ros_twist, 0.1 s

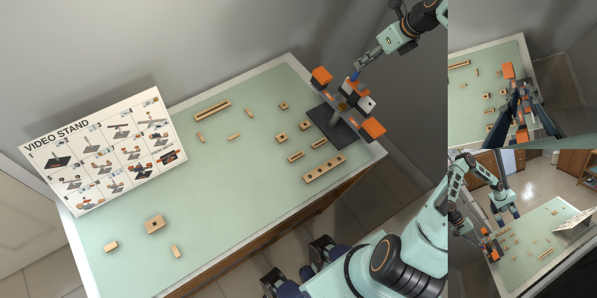R 517 -375 301, 34 1 -94, 0 -100 -1, 22. Base. Camera 169 357 987, 40 -25 -88, -52 -85 0

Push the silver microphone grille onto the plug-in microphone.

twist: {linear: {x: 0.001, y: 0.001, z: -0.030}, angular: {x: 0.00, y: 0.12, z: -0.09}}
gripper: {position: 0.000}
cmd_vel: {linear: {x: 0.000, y: 0.000}, angular: {z: 0.00}}
